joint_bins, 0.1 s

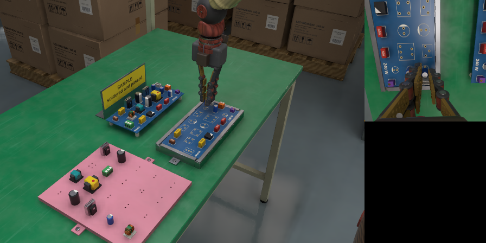R joints 5 46 13 76 0 44 -105, 728 -62 67, 0 0 -100, 98 18 0, 12. Torso joints 246. Camera 169 679 659, 53 -60 -60, -74 -67 1

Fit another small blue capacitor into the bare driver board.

128 129 128 127 128 128 132 18 128
